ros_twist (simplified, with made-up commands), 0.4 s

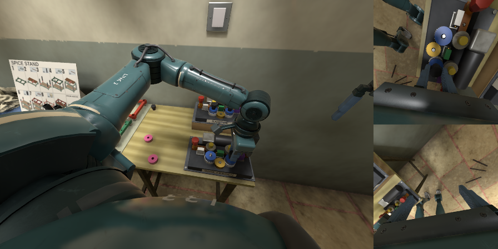R 547 -194 263, 0 0 -100, 0 -100 0, 110. L 397 57 94, 0 0 -100, 90 43 0, 28. Base. Camera 96 48 480, 59 42 -69, 58 -81 0

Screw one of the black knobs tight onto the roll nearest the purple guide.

right_twist: {linear: {x: 0.000, y: 0.000, z: 0.000}, angular: {x: 0.00, y: 0.00, z: 0.00}}
right_gripper: {position: 0.110}
left_twist: {linear: {x: 0.002, y: 0.001, z: -0.001}, angular: {x: 0.00, y: 0.00, z: 2.05}}
left_gripper: {position: 0.043}
cmd_vel: {linear: {x: 0.000, y: 0.000}, angular: {z: 0.000}}
